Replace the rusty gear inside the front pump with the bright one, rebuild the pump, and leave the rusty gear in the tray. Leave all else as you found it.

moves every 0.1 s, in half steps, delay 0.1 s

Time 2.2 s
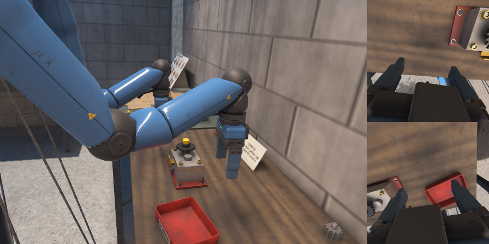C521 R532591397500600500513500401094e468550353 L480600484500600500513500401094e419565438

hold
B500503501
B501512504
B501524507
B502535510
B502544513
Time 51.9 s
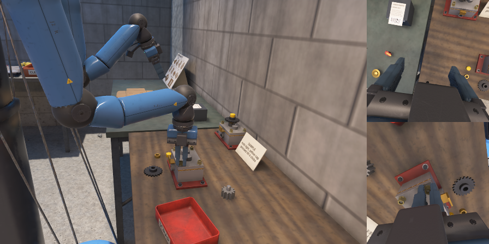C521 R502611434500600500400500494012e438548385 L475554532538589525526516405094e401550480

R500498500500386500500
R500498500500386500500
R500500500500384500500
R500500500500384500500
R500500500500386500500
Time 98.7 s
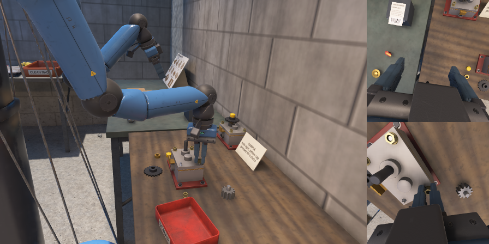C521 R518611438500600500600500497012e452544393 L475554532538589525526516405094e401550480

R500494498500384500500
R500494498500386500500
R500494498500386500500
R500496498500384500500
R500498498500384500500
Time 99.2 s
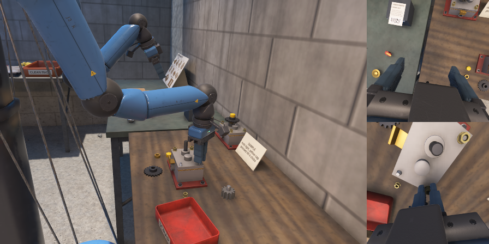C521 R518610438500600500549500587012e452544393 L475554532538589525526516405094e401550480

R500500500500394500500
R500500500500434498500
R500500500500476498500
R500500498500496500500
hold
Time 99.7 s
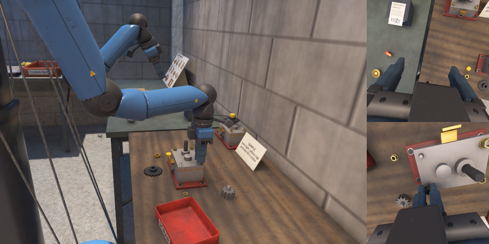C521 R518610437500600500477500597012e452544393 L475554532538589525526516405094e401550480

R500496498500506500500
R501484496498528500500
R504476493500556500500
R510484482500584500500
R515500471500604500500
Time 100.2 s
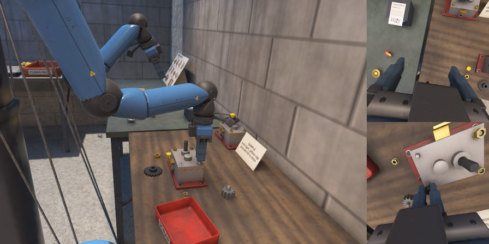C521 R518607437500600500499500600012e452544392 L475554532538589525526516405094e401550480

R517512469500610500500
R515520469500612500500
R515524471500612500500
R514526475500612500500
R514528476498612500500
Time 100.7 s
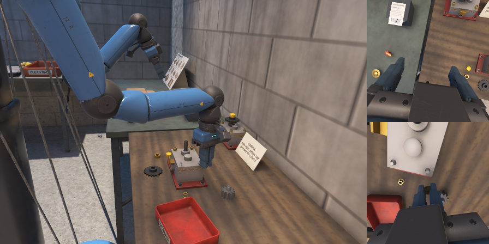C521 R523611429500600500585500552012e453544390 L475554532538589525526516405094e401550480

R514528476499612498500
R511530478500612498500
R511532480502614500500
R510532482500614500500
R508534485500610500500
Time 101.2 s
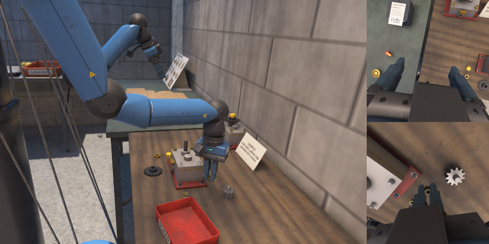C521 R526619422500600500587500450012e455543389 L475554532538589525526516405094e401550480

R504536491500600498500
R503536495500584498500
R501528496500550500500
R500518498500516500512
R500510500
